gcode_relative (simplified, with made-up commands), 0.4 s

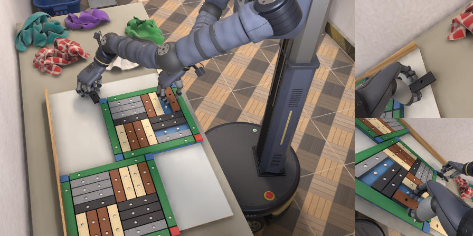R 348 78 780, -7 -2 -100, 96 28 -7, 25, tips 14 27 124, 24 67 125, 7 66 126, -10 43 56, -22 42 51. L 652 13 765, -1 -1 -100, -89 -46 1, 35, tips 15 -22 124, 24 -72 126, 6 -72 126, -10 -40 66, -22 -39 60. Base. Camera 363 1127 1810, -2 -68 -74, -100 4 0

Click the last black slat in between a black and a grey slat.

T1 G91 G1 X-3.9 Y-0.7 Z8.3 A-0.4 B1.3 C0.0 S36.2
T1 M100 (thumb) 0.7 -6.3 0.1
T1 M100 (index) 0.1 4.8 0.3
T1 M100 (middle) -1.1 7.1 -0.3
T1 M100 (ring) 0.2 -0.4 3.3
T1 M100 (little) -0.7 -0.1 1.3
T2 G91 G1 X0.7 Y0.0 Z-1.7 A-0.4 B0.0 C0.1 S11.7
T2 M100 (thumb) 0.1 -4.0 -0.4
T2 M100 (index) -0.9 2.8 -0.6
T2 M100 (middle) 0.0 3.3 0.1
